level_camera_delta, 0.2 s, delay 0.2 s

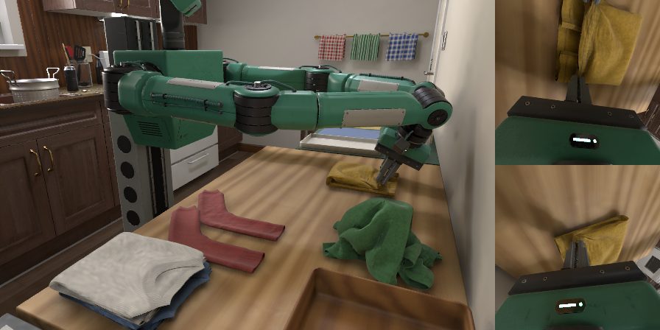R 342 308 812, -24 91 35, -85 -37 37, 4. L 401 311 934, -42 91 -3, -82 -37 43, 3. Base. Camera 352, 0 32 95, 100 1 0

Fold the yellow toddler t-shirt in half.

R503500498499500498515 L502500500499500497515 B500500500
